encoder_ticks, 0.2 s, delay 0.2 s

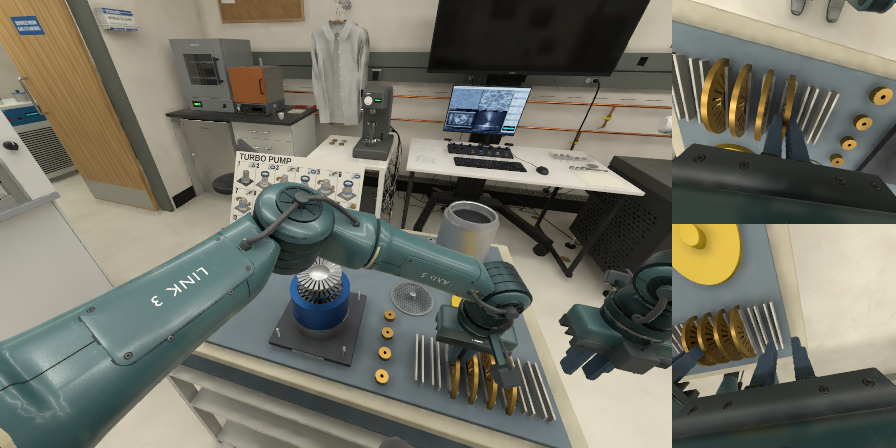R joints 89 71 -99 113 -94 80 46, 404 -333 116, 1 1 -100, -8 -100 -1, 21. L joints 92 -18 -114 66 -82 68 -101, 417 -157 64, 8 0 -100, 8 100 1, 7. Torso joints 463. Base. Head 11 34. Camera 116 17 549, 81 16 -57, 20 -98 0
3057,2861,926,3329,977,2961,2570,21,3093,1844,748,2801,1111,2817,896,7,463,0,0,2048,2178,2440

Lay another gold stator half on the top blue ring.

3058,2862,926,3330,977,2961,2571,21,3103,1848,754,2808,1115,2822,897,0,463,0,0,2048,2178,2440
